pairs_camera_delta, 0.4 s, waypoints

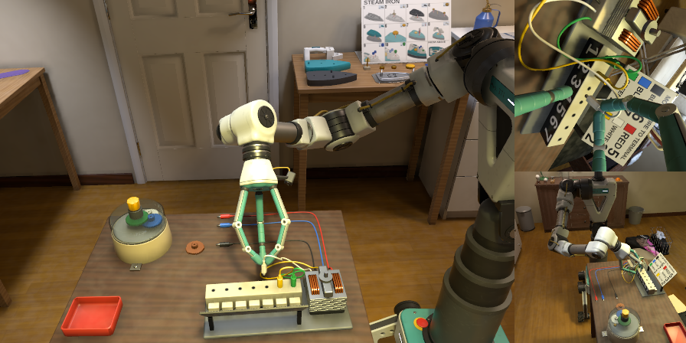R 13 177 838, 6 98 -19, 1 -19 -98, 28, tips 0 -47 200, 8 2 197, -6 2 196. Camera 719, -4 -83 -56

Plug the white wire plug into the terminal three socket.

position x=+1 y=+4 z=+2 rotation rx=-0.1 ry=+0.1 rz=+0.0 grip=-15 index index_x=-9 index_y=+0 index_z=-3 middle middle_x=+9 middle_y=-1 middle_z=-3
